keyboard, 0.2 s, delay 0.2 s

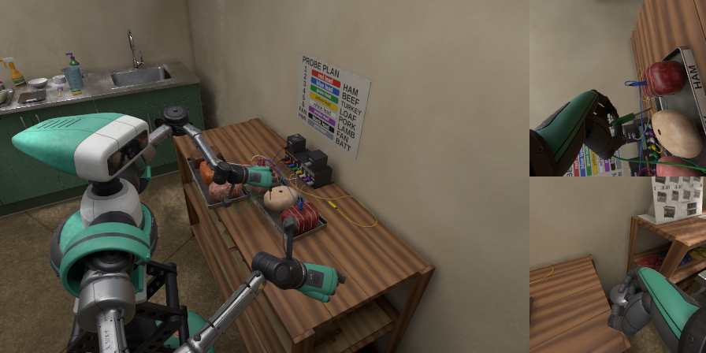R 140 666 507, 14 81 57, 96 3 -27, 12, tips 17 28 106, 17 66 108, 6 44 74, -10 40 66, -21 39 59. L 24 708 972, 41 55 73, -91 14 40, 1, tips 18 -35 105, 19 -56 107, 7 -46 62, -10 -43 55, -22 -43 50. Base. Camera 905, 0 57 82, 100 0 0

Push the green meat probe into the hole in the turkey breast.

R> x1 L> d14 f9 w30 i4 e2 x1 thumb 0 -1 0 index 0 1 0
